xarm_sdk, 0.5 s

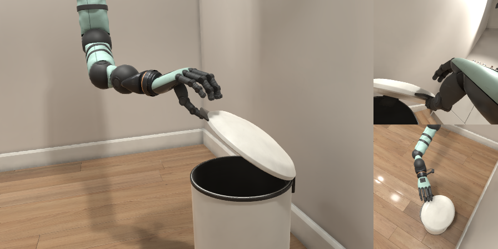R 474 171 525, 59 45 -67, 53 40 74, 51, tips 15 13 125, 23 77 125, 5 82 125, -14 78 122, -35 79 109. Base. Camera 1151 -156 688, -89 36 -27, 38 92 -5
arm.set_servo_cartesian([473.6, 171.4, 524.8, 131.9, 0.1, 127.1])
arm.set_gripper_position(453)
arm.move_thumb(14.9, 13.2, 124.6)
arm.move_index(23.2, 77.2, 125.3)
arm.move_middle(5.0, 81.6, 125.4)
arm.move_ring(-13.6, 78.1, 121.8)
arm.move_little(-34.7, 78.8, 109.2)
base.move(0.0, 0.0, 0.0)

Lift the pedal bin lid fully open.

arm.set_servo_cartesian([514.9, 260.2, 584.9, 131.8, -0.1, 144.5])
arm.set_gripper_position(449)
arm.move_thumb(15.6, 13.5, 124.5)
arm.move_index(23.2, 78.7, 125.3)
arm.move_middle(5.0, 81.4, 125.3)
arm.move_ring(-13.6, 77.9, 121.8)
arm.move_little(-35.0, 79.3, 109.0)
base.move(-0.1, 0.0, 0.0)
